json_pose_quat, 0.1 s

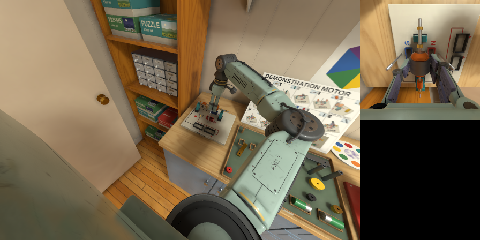R 804 155 105, 0 0 -100, -100 0 0, 46. Base. Camera 225 42 559, 59 36 -72, 52 -85 0
{"arm": {"position": [0.804, 0.155, 0.105], "rotation": [0.001, 0.705, -0.709, 0.000], "gripper": 0.046}, "base": [0.000, 0.000, 0.000]}

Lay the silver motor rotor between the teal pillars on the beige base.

{"arm": {"position": [0.803, 0.154, 0.103], "rotation": [0.000, 0.706, -0.708, -0.001], "gripper": 0.036}}
